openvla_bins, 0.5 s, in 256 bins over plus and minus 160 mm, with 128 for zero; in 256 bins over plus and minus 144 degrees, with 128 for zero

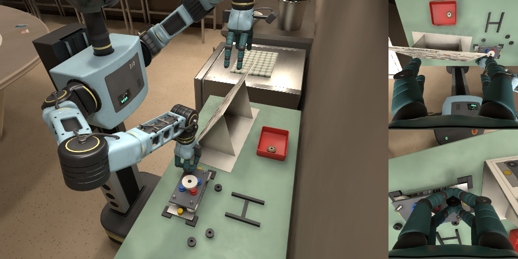R -20 129 859, 5 75 67, 54 -58 61, 0, tips 19 -5 130, 19 6 130, -19 6 130, -19 -5 130. L 135 -228 738, 4 74 67, -37 63 -68, 112, tips 19 66 131, 19 -66 131, -19 -66 131, -19 66 131. Base. Camera 729, -5 -74 -67

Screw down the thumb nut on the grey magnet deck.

128 128 128 130 156 153 0 128 128 128 128 128 128 128 128 128 128 128 128 128 128 128 128 128 128 255 128 128 128 128 128 128 128 128 128 128 128 128 128 128 128
